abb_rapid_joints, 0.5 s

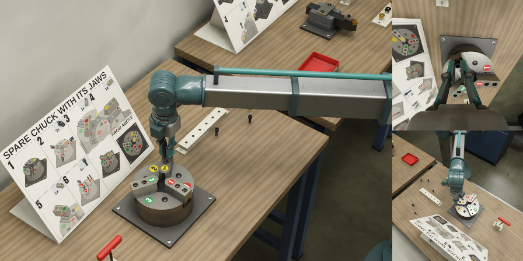R joints 55 91 201 193 0 -91 -61, 536 -702 148, 0 0 -100, -11 99 0, 11. Torso joints 687. Base. Camera 1376 56 1390, -55 -43 -72, -61 79 -1
MoveAbsJ [55.2,91.2,201.3,193.5,-0.2,-91.4,-61.3], vmax, fine, tool0;
g_MoveTo 10.6;
Set_torso [687.0];
Set_base [0.0,0.0,0.0];

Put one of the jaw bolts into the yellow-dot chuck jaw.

MoveAbsJ [55.2,90.9,201.3,193.5,-0.2,-91.1,-61.3], vmax, fine, tool0;
g_MoveTo 20.7;
